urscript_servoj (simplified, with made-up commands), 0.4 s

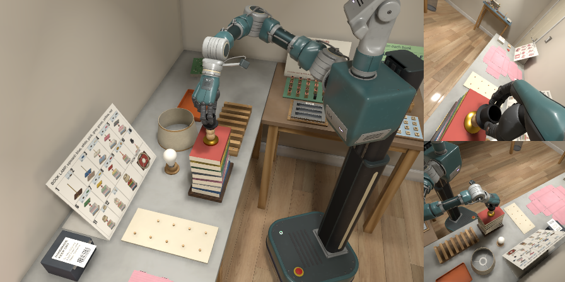R joints 110 60 -97 112 106 -59 -4, 495 -119 337, -2 0 -100, 56 83 -1, 31, tips 14 23 124, 24 69 125, 7 70 125, -10 41 57, -21 40 52. Torso joints 715. Base. Camera 690 728 1054, -16 -70 -69, -97 24 -1
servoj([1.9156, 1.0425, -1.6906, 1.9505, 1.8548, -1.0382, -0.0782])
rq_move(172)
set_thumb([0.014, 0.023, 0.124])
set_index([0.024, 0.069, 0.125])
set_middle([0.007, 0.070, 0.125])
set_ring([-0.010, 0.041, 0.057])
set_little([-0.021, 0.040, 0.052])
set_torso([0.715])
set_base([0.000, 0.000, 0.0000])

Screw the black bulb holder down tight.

servoj([2.0670, 0.9717, -1.8164, 2.1420, 1.3702, -1.1883, 1.0100])
rq_move(213)
set_thumb([0.016, 0.032, 0.122])
set_index([0.023, 0.066, 0.124])
set_middle([0.006, 0.065, 0.124])
set_ring([-0.010, 0.042, 0.056])
set_little([-0.021, 0.041, 0.051])
set_torso([0.714])
set_base([0.000, 0.000, -0.0001])
